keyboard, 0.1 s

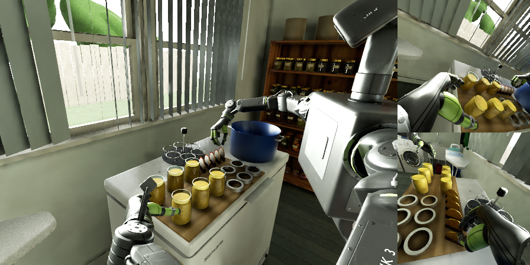R 136 431 1045, 15 91 -38, -93 0 -37, 8, tips 16 37 122, 23 60 124, 6 60 124, -10 40 63, -21 40 57. L -89 384 477, 50 43 75, 84 -5 -54, 91, tips 15 6 125, 21 -100 125, 4 -100 125, -12 -100 122, -28 -100 105. Base. Camera 527, 1 34 94, 100 -4 0

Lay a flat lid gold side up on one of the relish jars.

R> z12 L> a8 f20 s3 i3 e1 l1 x1
